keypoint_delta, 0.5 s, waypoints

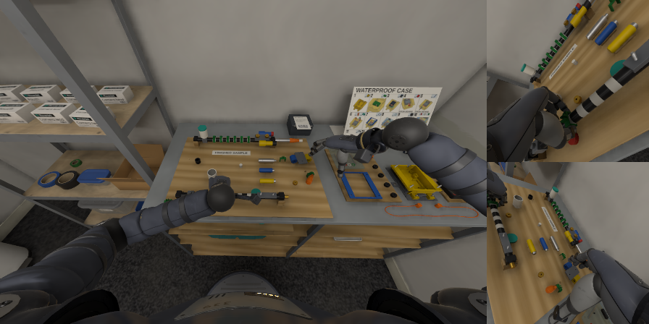R 282 429 355, 0 100 0, -56 0 83, 96, tips 15 -12 123, 21 106 124, 4 106 125, -13 107 122, -28 104 102. L -86 574 310, -22 97 2, -1 2 -100, 10, tips 14 -31 123, 15 -68 125, 6 -45 64, -10 -43 57, -22 -42 52. Base. Head 0 50. Camera 631, 0 77 64, 100 0 0

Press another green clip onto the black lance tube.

R500500496501501501501500501t500500500i500500500r500500500 L496521501501500510500500489t508454473i511550470m500500499r500499499l500500499 B500500500 E501500
